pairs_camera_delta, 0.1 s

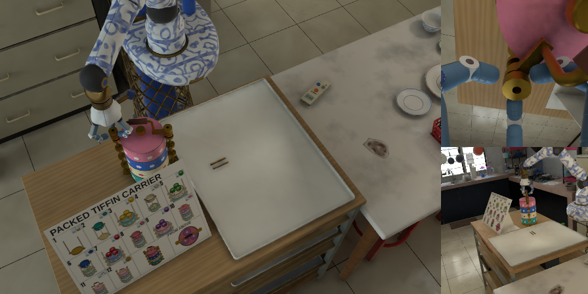R -328 -42 1444, 1 55 84, 18 82 -54, 34, tips 0 -25 132, 22 12 132, -22 12 132. Base. Camera 1419, -1 -55 -84

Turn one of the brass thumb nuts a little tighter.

position x=+0 y=+0 z=+0 grip=-11 thumb thumb_x=+0 thumb_y=+8 thumb_z=+0 index index_x=-7 index_y=-4 index_z=+0 middle middle_x=+7 middle_y=-4 middle_z=+0
